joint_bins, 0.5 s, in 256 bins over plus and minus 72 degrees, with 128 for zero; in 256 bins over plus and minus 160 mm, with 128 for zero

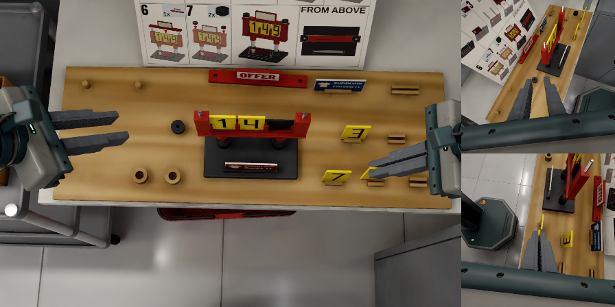R joints 81 62 -95 114 -75 58 -45, 518 -226 134, -3 52 -85, 100 0 -3, 3. L joints 58 60 -53 128 -99 65 2, 548 182 233, 32 -56 -76, -87 -50 0, 24. Torso joints 839. Base. Camera 314 -18 1040, 24 3 -97, 3 -100 -3

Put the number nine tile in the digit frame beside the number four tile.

138 111 131 138 122 128 159 0 128 128 128 128 128 128 128 48 128 128 128 128
